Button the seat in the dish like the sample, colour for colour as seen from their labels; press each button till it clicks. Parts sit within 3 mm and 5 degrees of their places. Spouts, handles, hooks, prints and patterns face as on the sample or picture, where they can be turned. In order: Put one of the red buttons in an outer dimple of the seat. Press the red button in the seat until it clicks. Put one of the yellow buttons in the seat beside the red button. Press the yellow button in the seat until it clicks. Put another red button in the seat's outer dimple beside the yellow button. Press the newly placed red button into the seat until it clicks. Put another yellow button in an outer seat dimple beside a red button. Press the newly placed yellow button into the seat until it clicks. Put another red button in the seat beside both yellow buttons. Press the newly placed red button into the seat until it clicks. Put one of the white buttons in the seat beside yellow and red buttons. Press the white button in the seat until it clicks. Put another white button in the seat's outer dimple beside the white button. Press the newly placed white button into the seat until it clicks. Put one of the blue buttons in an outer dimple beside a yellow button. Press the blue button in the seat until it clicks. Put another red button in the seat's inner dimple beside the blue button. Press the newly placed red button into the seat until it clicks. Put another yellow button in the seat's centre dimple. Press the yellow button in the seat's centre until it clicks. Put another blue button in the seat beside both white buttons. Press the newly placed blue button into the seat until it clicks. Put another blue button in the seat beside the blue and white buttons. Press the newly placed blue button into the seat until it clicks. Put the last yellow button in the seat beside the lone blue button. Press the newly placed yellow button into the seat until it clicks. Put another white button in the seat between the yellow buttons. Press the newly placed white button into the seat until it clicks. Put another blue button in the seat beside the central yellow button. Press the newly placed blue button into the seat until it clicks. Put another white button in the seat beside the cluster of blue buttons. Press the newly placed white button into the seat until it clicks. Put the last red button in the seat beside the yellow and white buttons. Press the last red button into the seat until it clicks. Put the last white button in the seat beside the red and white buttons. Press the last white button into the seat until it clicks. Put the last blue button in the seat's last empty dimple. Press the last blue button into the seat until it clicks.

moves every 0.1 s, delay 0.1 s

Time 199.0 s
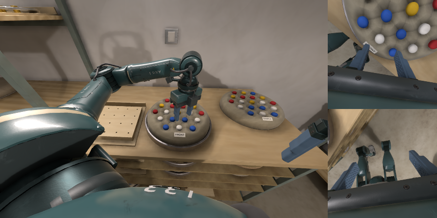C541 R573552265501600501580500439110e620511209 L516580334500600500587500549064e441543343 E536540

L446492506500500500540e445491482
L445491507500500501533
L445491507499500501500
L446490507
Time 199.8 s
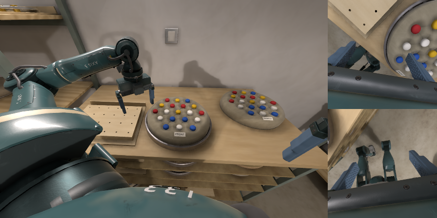C541 R573551265500600501580500439110e620511209 L471572340500600500587500549110e399539318 E536540

L466495504
L482497503
hold
hold
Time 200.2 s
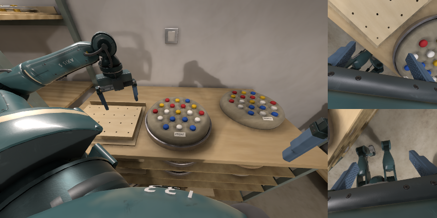C541 R573552265501600501580500439110e620511209 L459570342500600500587500549110e394538311 E536540

hold
hold
hold
hold
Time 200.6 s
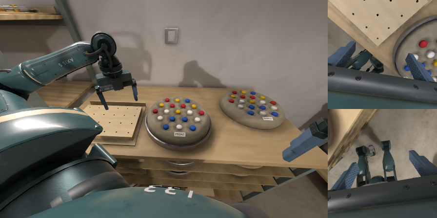C541 R573552265501600501580500439110e620511209 L459570342500600500587500549110e394538312 E536540

hold
hold
hold
hold
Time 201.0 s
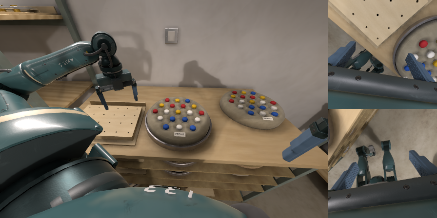C541 R573552265501600501580500439110e620511209 L459570342500600500587500549110e394538312 E536540

hold
hold
hold
hold
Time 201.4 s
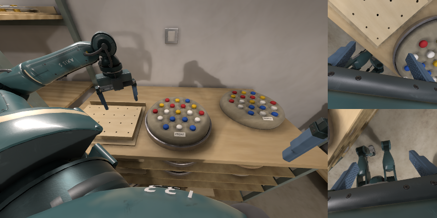C541 R573552265501600501580500439110e620511209 L459570342500600500587500549110e394538312 E536540

done
